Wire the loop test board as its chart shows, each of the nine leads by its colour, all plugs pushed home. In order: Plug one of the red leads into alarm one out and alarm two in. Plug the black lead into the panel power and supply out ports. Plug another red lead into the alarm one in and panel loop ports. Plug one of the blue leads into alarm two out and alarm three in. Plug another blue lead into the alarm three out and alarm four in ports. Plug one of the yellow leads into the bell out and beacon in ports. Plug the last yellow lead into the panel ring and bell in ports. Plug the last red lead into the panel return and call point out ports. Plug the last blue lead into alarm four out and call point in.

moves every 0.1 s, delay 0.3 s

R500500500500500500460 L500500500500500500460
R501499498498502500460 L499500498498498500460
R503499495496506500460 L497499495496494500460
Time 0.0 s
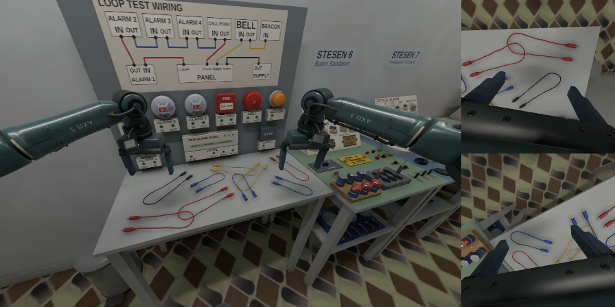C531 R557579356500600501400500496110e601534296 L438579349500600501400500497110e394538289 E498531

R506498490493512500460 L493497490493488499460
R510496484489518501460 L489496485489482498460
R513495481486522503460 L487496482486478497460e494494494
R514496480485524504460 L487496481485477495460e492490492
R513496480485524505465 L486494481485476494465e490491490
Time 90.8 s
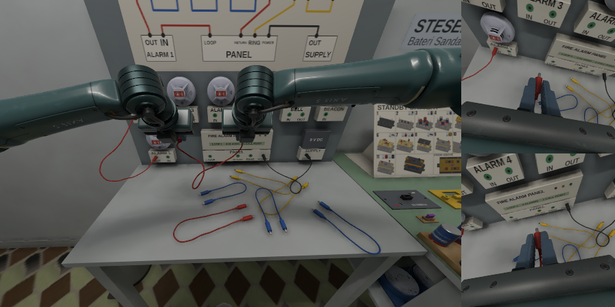C531 R509550355498571571600500503012e582506296 L464550354498571571600500503011e396526289 E498531

B504527500
B504524500
B504522500
B503519500
B502516500
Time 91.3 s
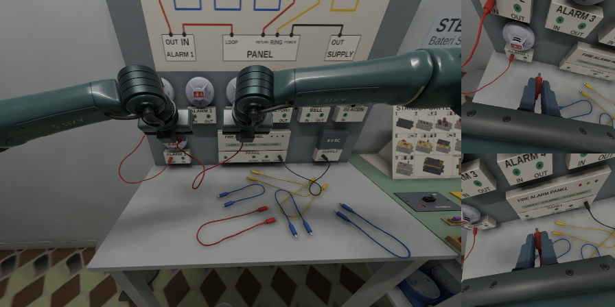C532 R509550355498571571600500503012e582506296 L464550354498571571600500503011e396526289 E498531

B502514501
B502511500
B502508500
B501505500
hold
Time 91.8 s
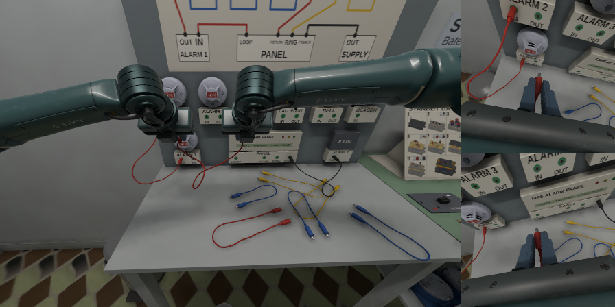C531 R509550355498571571600500503012e582506296 L464550354498571571600500503011e396526289 E498531

hold
hold
hold
hold
R502506501 L500507503500500502500
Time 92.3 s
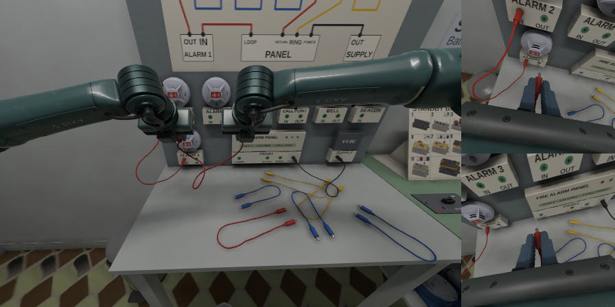C531 R509550355498571571600500503012e582506296 L464550354498571571600500503011e396526289 E498531

R505515502 L501516505500500504500
R510528501 L502529505500500507500
R514537498 L503539502500500510500
R516543494 L503544497500500512500
R517544492e513517502 L503545496500500512500
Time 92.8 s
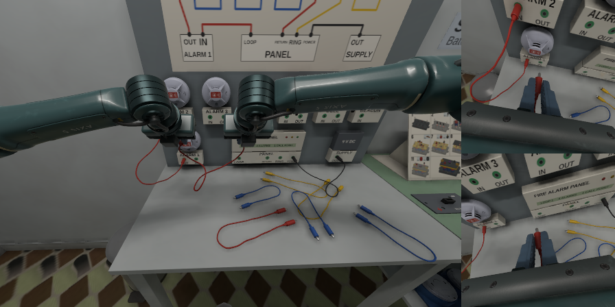C531 R510555356498571571600500503012e583507296 L464555356495570571600504503011e397527290 E498531

R516536497 L502541506500500510500
R512525506 L501535519500500507500
R508516516 L500527530e512511508
R504510523 L499522536e512509507
R501509526 L499517535e513509507
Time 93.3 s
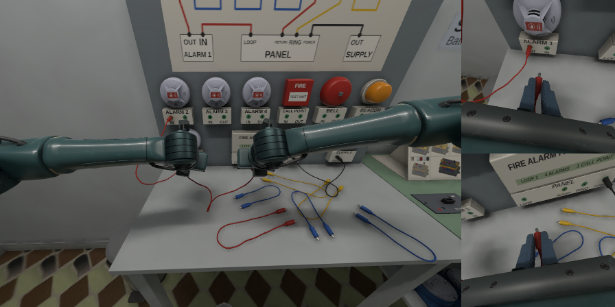C531 R519576354498571571600500503012e590516298 L466578358481568571597524503011e404535296 E498531

R500511525 L499514530500501500500e512507506
R500509520 L500510522e510506505
R500507513 L500506513
R500502506 L500501506
hold
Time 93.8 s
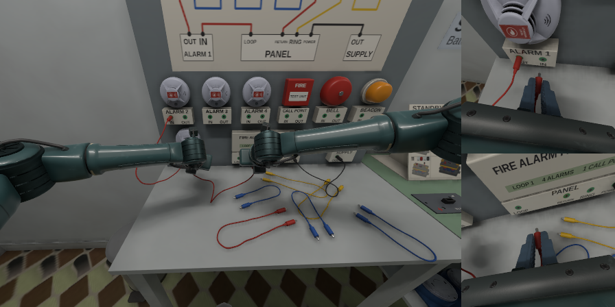C532 R520582367498571571600500503012e588522300 L465589375479568571596526503011e411540300 E498531

hold
R500500500
L499500501
L499500504
L499501508
L500501510
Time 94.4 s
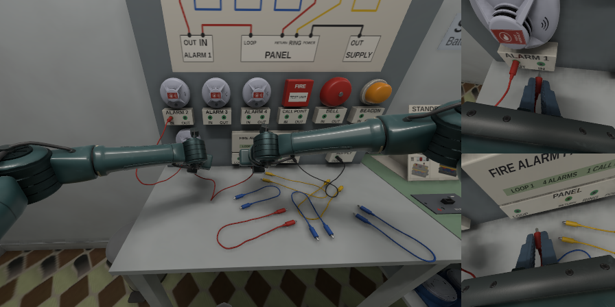C531 R520584369498571571600500503012e587524301 L466591378480568571597526502011e413542301 E498531

L500500510
L500500509
L500500508
L499499509
L499499510
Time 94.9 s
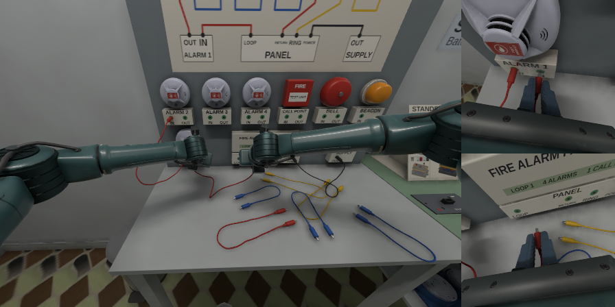C531 R520584369498571571600500503012e587524301 L465591382480568571597526503011e414542301 E498531

L499499510
L499499511
L499499508
hold
hold
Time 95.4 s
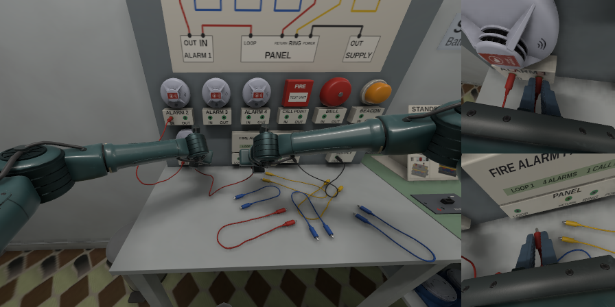C531 R520584369498571571600500503012e587524302 L465591385480569570597526502011e417543302 E498531

L499500504
L499500501502500500517
hold
L500500500
hold
L500499499
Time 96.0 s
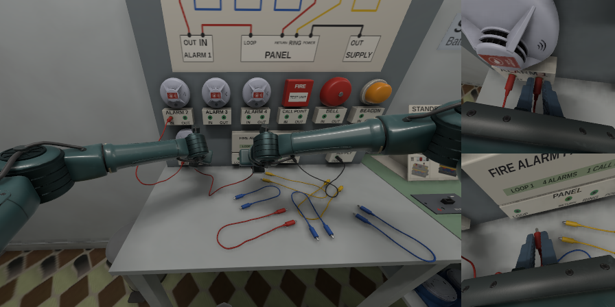C532 R520584369498571571600500503012e587524301 L465591385480568570597526503021e416543302 E498531

L501496495
L502492490
L505486482
R499500500 L505483474
R494501502 L504485465500500499500
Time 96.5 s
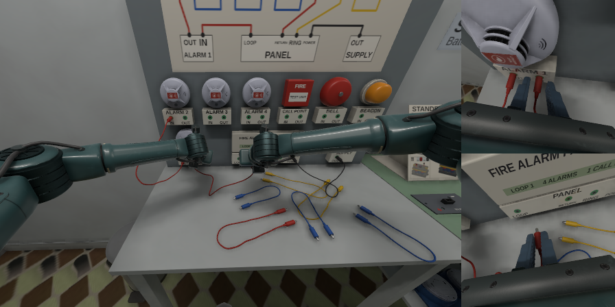C532 R520584369498571571600500503012e587524301 L466590384480568571597526503028e416542302 E498531

R488503505 L503489457e484491492
R481506510 L500493451499500498500e481492490
R479508515501500500500 L498495450499500496500e481494489
R481509518 L494493454500499493500
R488510517 L490489461500499490500
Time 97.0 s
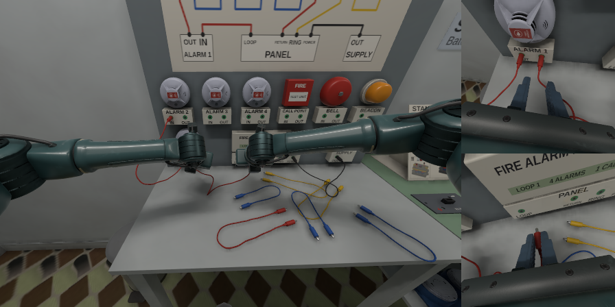C531 R517585371498571571600500503012e585524303 L468582365481568571597525503028e409537299 E498531

R494508514 L487487466499500487500
R498506509 L487487472499500487500
R500503504 L491490479500500491500
L495495486500500495500
L498498493
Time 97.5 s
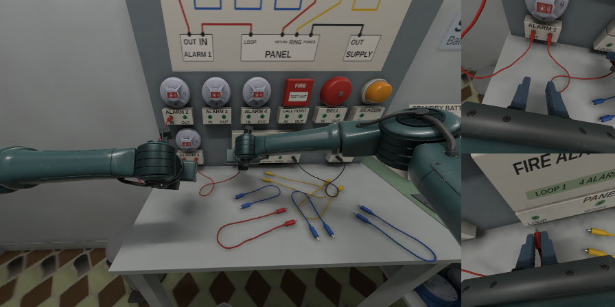C532 R510589380498570571600500503012e574529307 L463576343493570571600507503028e395536289 E498531

R500500500
hold
hold
R500500504
R500499508
R500499510
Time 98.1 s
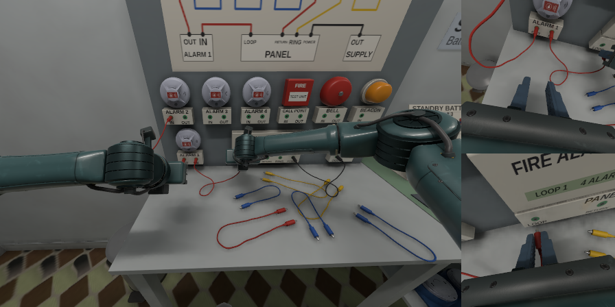C531 R510590380498570571600500503012e574529307 L461574337498571571600500503028e388536284 E498531

R499499510
R500500510
R500500508e494498501
R500500508e494498501
R500499510e495500501
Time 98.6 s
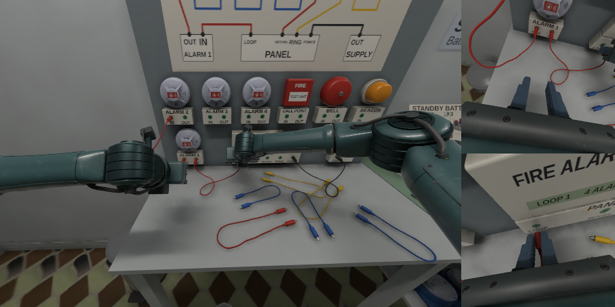C531 R509590384498570571600500503012e572530308 L461574338498571571600500503028e388536284 E498531

R500499511e497503501
R500499511
R500499508
hold
hold
